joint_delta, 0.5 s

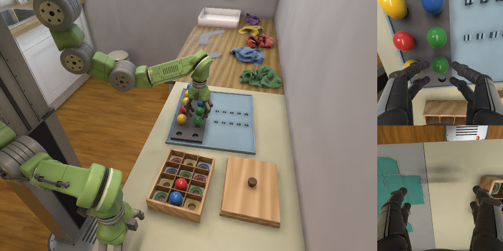R joints 14 -19 68 64 119 149 15, 459 -293 148, 0 0 -100, 0 100 0, 126, tips 18 -74 147, 18 74 147, -18 74 147, -18 -74 147. L joints 15 4 45 58 129 136 -70, 529 321 104, -1 0 -100, 100 -6 -1, 42, tips 19 29 146, 18 -29 147, -18 -29 147, -18 29 147. Torso joints 809. Base. Camera 679 -495 784, -17 72 -67, 97 23 0

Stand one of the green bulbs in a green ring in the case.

L501505464507530456529499i500500500m500500500r500500500 B500500500
